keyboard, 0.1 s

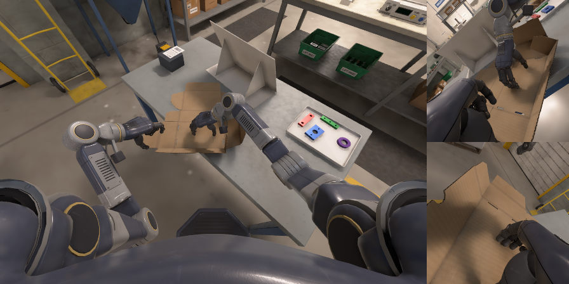R -44 637 414, -1 100 1, -100 -1 9, 78, tips 15 0 124, 21 94 125, 4 93 126, -13 94 122, -27 92 108. L -228 532 321, 16 97 16, -69 23 -68, 47, tips 15 -1 124, 15 -83 116, 6 -44 74, -10 -40 66, -22 -39 59. Base. Head 0 60. Camera 1454, 0 87 50, 100 0 0

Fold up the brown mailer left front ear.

R> x15 L> f5 s2 q1 x11 thumb 0 -4 -7 index 0 0 -2
